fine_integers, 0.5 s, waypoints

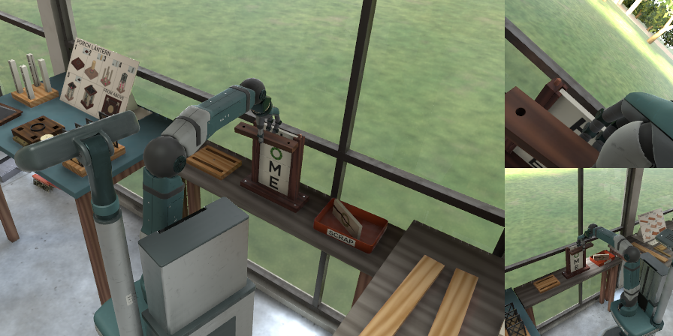R 199 -486 295, 3 1 -100, 21 -98 0, 34, tips 14 19 127, 24 67 125, 3 68 124. Base. Camera -734 424 1118, 59 -54 -59, -66 -75 3
19908,-48628,29478,-31209,-3303,-413,3401,1358,1860,12720,2364,6708,12510,271,6814,12383,0,0,0

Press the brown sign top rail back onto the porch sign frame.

21278,-55285,32467,-31229,-3171,-414,1891,1433,5131,12012,2225,5253,12064,374,5352,11765,3,0,2
